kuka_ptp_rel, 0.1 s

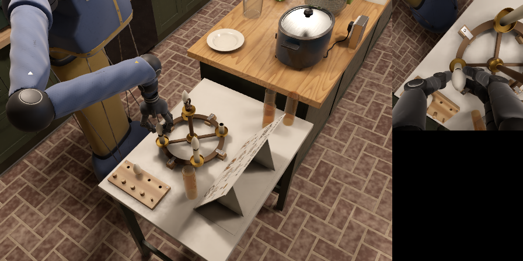R joints 85 52 -109 130 -74 -18 133, 523 -255 128, 1 0 -100, 84 55 1, 21, tips 0 -23 177, 15 20 178, -15 22 178. Torso joints 847. Base. Camera 1180 -1000 1255, -34 54 -77, 88 46 -7

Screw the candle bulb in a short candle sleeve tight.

PTP_REL {A1 -0.52, A2 -0.08, A3 0.70, A4 -0.14, A5 -0.58, A6 0.06, A7 10.19}
GRIP(6.5)
